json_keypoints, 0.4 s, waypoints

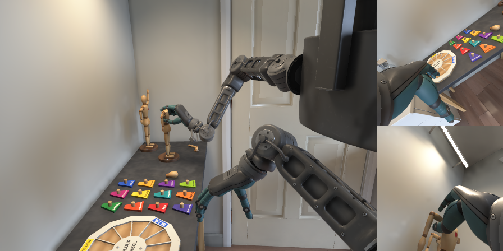R 415 -623 253, 76 -64 -10, 11 -3 99, 21, tips 14 20 125, 16 69 125, 6 44 70, -10 41 62. L 389 0 136, 0 -2 -100, -90 43 -1, 96, tips 15 12 123, 21 -106 124, 4 -106 125, -13 -107 122. Camera 607 481 524, -26 -92 -28, -96 28 -5
{"right": {"points": [324.0, -546.8, 265.5, 413.2, -622.8, 232.7, 417.6, -624.2, 273.8], "thumb": [13.7, 19.7, 124.5], "index": [15.8, 68.6, 125.4], "middle": [6.3, 43.6, 69.6], "ring": [-10.1, 40.9, 61.7]}, "left": {"points": [389.9, 3.1, 255.6, 337.0, 25.2, 135.3, 441.7, -24.9, 136.0], "thumb": [15.0, 12.0, 123.1], "index": [21.1, -105.7, 124.2], "middle": [4.0, -106.2, 125.3], "ring": [-12.6, -106.9, 121.5]}}

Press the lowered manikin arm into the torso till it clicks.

{"right": {"points": [323.8, -547.8, 264.2, 412.9, -623.9, 229.4, 417.6, -625.3, 275.4], "thumb": [14.7, 17.7, 124.5], "index": [15.3, 75.7, 125.7], "middle": [6.2, 43.4, 73.9], "ring": [-10.1, 39.9, 65.7]}}
